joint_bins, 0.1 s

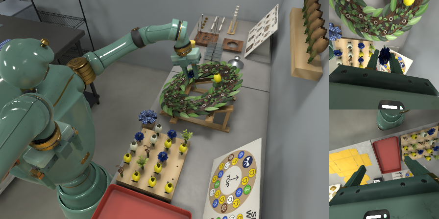R joints 134 42 -79 116 -99 138 -149, 307 -165 432, 0 0 -100, 0 100 0, 110. L joints 108 65 -72 96 131 -125 -16, 510 394 357, 34 0 -94, 94 1 34, 30. Torso joints 353. Base. Camera 662 -338 971, -24 62 -75, 94 35 -1

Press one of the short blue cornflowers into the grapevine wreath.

128 128 128 128 128 128 128 255 123 134 132 124 122 133 115 65 128 128 128 128
